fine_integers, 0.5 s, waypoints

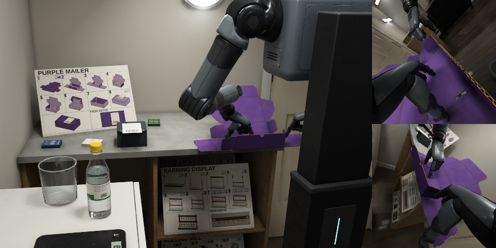R 351 -187 893, 7 0 -100, 72 70 5, 70, tips 17 -13 122, 29 104 124, 6 44 75, -13 40 67. L 445 45 867, 19 -4 -98, 2 100 -4, 67, tips 17 12 122, 28 -99 125, 6 -44 75, -13 -40 67. Base. Camera -965 691 1457, 91 -26 -33, -27 -96 2
35051,-18655,89321,11984,28373,461,7015,1663,-1292,12184,2882,10371,12429,560,4375,7534,-1310,4032,6725,44514,4456,86741,265,29519,-598,6671,1733,1169,12162,2838,-9937,12517,560,-4368,7518,-1311,-4031,6682,0,0,0

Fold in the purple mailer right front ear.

34264,-11964,89723,12442,28916,-2525,7146,1682,-1253,12162,2882,10675,12328,560,4387,7508,-1331,4054,6712,44310,4869,85691,111,29626,-525,5159,2332,884,12211,2742,-8972,12694,560,-4393,7556,-1306,-4046,6667,2,0,1
